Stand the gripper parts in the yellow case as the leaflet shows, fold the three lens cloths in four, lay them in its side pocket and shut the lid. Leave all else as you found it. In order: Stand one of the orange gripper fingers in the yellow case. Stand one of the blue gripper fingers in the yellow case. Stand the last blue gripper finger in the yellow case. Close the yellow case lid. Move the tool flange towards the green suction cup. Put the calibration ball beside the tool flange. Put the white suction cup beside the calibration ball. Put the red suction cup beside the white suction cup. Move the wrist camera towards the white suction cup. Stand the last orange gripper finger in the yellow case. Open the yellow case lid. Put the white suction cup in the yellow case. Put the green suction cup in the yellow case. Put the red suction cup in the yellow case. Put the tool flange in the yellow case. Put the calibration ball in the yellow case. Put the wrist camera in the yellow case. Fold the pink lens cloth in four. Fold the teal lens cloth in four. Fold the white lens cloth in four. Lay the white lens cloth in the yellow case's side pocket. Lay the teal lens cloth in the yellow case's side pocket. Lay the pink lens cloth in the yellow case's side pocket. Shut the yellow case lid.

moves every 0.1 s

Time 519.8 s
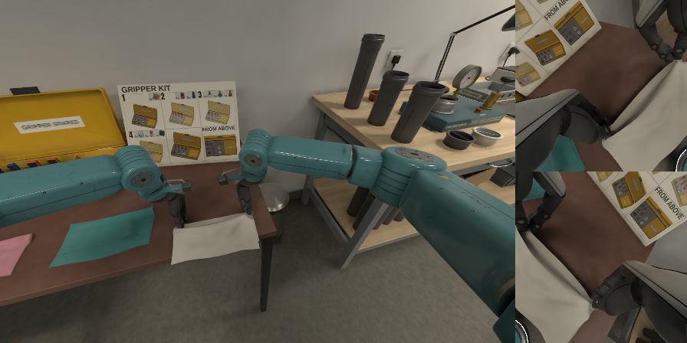C541 R492615339511592462466540585000t513542624i522550625m505552625e565559313 L447615327511592462513461409000t515460625i522449626m505452624e397546269 E486541

R494502522e486495502 L494502522
R494502522 L494502522500500500500
R494503522 L494502522
R494502522 L494502522500500499500
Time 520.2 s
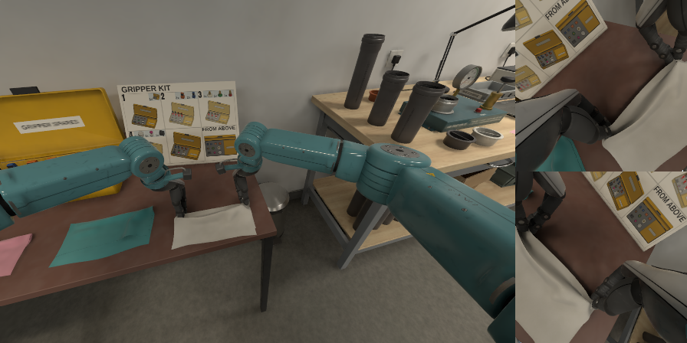C541 R490616348511591461466541585000t513542624i522550625m505552625e558557314 L445616336511591461513460409000t515460625i522449626m505452624e402547273 E486541

R494502522 L494502522
R494502521 L494502521
R495502520 L495502520
R495501518 L496501518
